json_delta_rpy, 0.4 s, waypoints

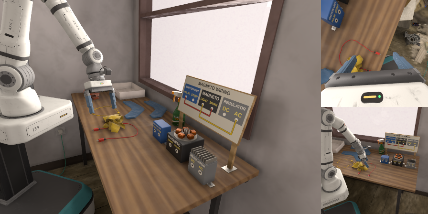R 421 91 152, 31 -21 -93, -32 -94 10, 110. Base. Camera 863 -562 449, -25 90 -35, 96 29 5

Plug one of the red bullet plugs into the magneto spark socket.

{"arm": {"position": {"x": -15.9, "y": -12.8, "z": -40.6}, "rotation": {"roll": 6.7, "pitch": 1.3, "yaw": -27.7}}}
